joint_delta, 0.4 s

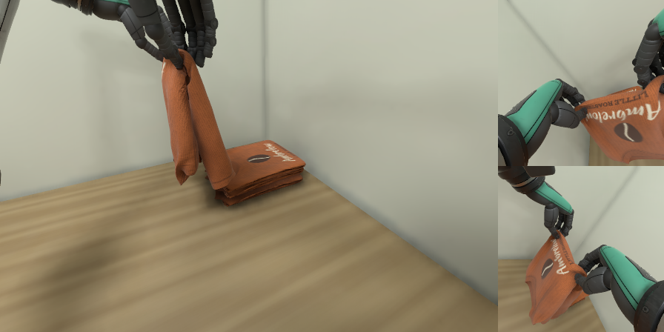R joints 144 -8 -73 67 -123 100 -102, 578 157 304, 36 6 -93, 93 -15 34, 1, tips 17 44 121, 21 62 125, 4 59 125, -13 54 122, -28 56 109. L joints 119 32 -32 54 82 -91 -19, 699 237 303, 19 -30 -93, -71 61 -35, 2, tips 17 -44 122, 22 -62 126, 4 -60 126, -12 -54 122, -27 -56 109. Torso joints 71. Base. Head 8 8. Camera 270 13 306, 85 14 -51, 13 -99 -5

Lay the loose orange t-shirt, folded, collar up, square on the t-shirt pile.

R500500500501500500500499t501518491i499484494m500493497r500500500l500500500 L500500500500500500500498t501482491i498517494m500508496r500500500l500500500 B500500500 E500501
